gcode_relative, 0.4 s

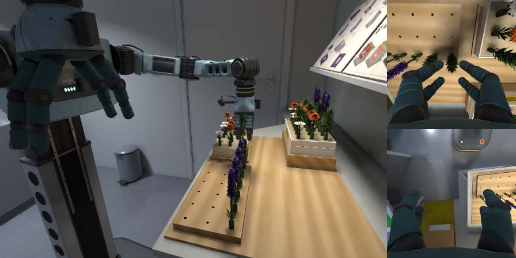R 438 -251 346, 0 0 -100, 0 100 0, 112, tips 19 -66 131, 19 66 131, -19 66 131, -19 -66 131. L 559 242 165, 0 0 -100, -9 100 0, 27, tips 19 22 131, 19 -22 131, -19 -22 131, -19 22 131. Base. Camera 685 -422 413, -41 85 -32, 91 42 -6

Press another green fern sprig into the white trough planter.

T2 G91 G1 X0.6 Y0.4 Z-20.7 A0.0 B0.0 C0.0 S26.9
